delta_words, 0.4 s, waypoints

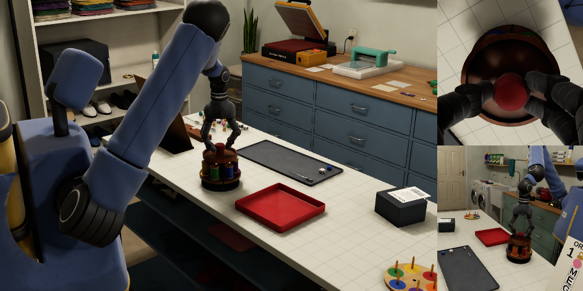R -7 744 1794, 0 100 -1, -99 0 -12, 32, tips 0 -29 176, 15 25 177, -15 26 177. Camera 899, -1 38 92, 100 2 0

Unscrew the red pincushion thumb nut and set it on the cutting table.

R left 2 up 1 away 1 ccw 51 close 15t500530488i500480493m500479493
